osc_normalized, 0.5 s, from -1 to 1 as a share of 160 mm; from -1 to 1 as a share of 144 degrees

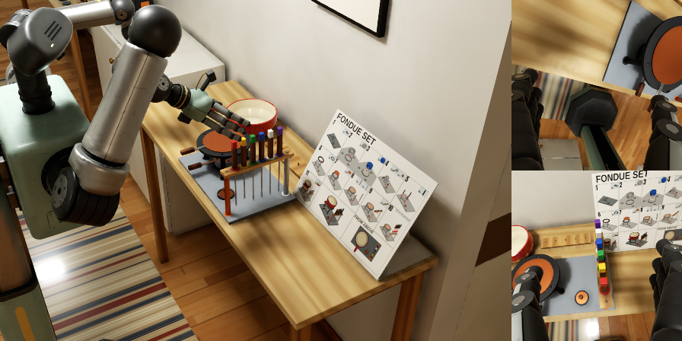R 512 -3 336, 81 -3 -58, -4 -100 0, 126, tips 0 -75 145, 23 75 146, 0 74 147, -23 74 147. L 486 421 204, 24 -23 -94, 25 -92 29, 126, tips 0 76 145, 23 -74 147, 0 -74 147, -23 -74 147. Base. Camera -73 -1217 1135, 39 71 -59, 87 -49 -1

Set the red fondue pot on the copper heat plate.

[0.006, 0.016, -0.002, -0.001, 0.001, 0.000, -1.00, 0.000, 0.000, 0.000, 0.000, 0.000, 0.000, 0.000, 0.000, 0.000, 0.000, 0.000, 0.000, 0.007, 0.012, -0.009, 0.000, 0.000, 0.000, -1.00, 0.000, 0.000, 0.000, 0.000, 0.000, 0.000, 0.000, 0.000, 0.000, 0.000, 0.000, 0.000, 0.328, 0.569, -0.001]
